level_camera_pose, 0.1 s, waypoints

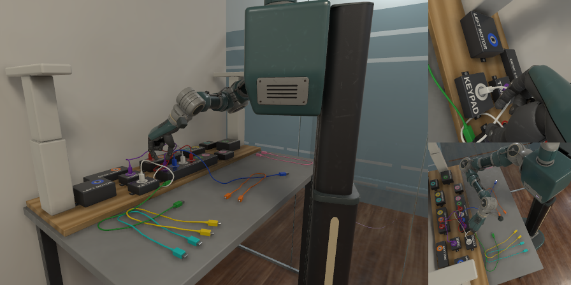R -184 254 861, -3 96 27, -100 -3 -1, 12, tips 15 28 124, 15 66 126, 6 44 74, -10 40 66, -22 39 60. Base. Camera 402, 0 23 97, 100 1 0
R454564465497596527400497499012t500500500i500500500m500500500r500500500l500500500 B500500500

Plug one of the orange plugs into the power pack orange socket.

R466568462499600503400499502011i499500500m500500499
